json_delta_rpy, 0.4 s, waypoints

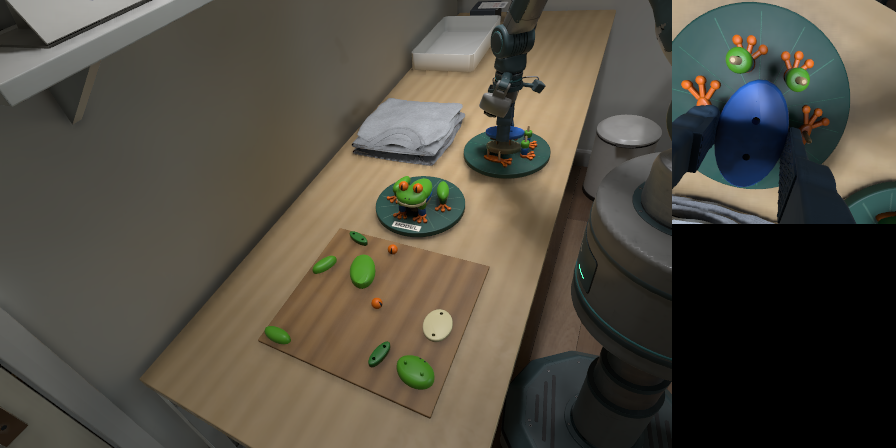R 353 -386 82, 0 9 -100, 6 99 9, 57. Base. Camera 302 673 748, 38 -65 -66, -92 -35 -18

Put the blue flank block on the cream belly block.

{"arm": {"position": {"x": 0.0, "y": 0.0, "z": -10.0}, "grip": 0.58}, "base": {"forward": 0.0, "left": -0.2, "turn_left": 0.0}}
